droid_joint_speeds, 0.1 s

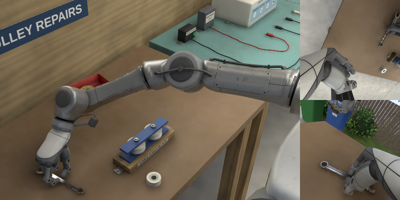R joints 92 7 -122 37 1 55 98, 665 181 7, -14 5 -99, -8 100 6, 0, tips 18 40 122, 19 63 124, 7 48 70, -11 45 62. L joints 89 93 -122 95 -24 72 -131, 460 342 137, -39 -92 -10, -12 -6 99, 16, tips 16 -34 135, 25 -67 136, 6 -67 135, -11 -44 71. Torso joints 670. Base. Camera 10 575 861, 50 -61 -61, -77 -64 1

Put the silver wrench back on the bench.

[-0.01, -0.02, -0.01, -0.04, 0.01, 0.03, 0.00, 0.99, -0.005, -0.031, 0.005, -0.004, 0.029, 0.004, 0.000, 0.000, 0.000, 0.000, 0.000, 0.000, 0.00, -0.01, 0.00, -0.01, 0.00, 0.00, 0.00, 0.84, 0.000, 0.000, 0.000, 0.000, 0.000, 0.000, 0.000, 0.000, 0.000, 0.000, 0.000, 0.000, -0.001, 0.000, 0.000, 0.00]
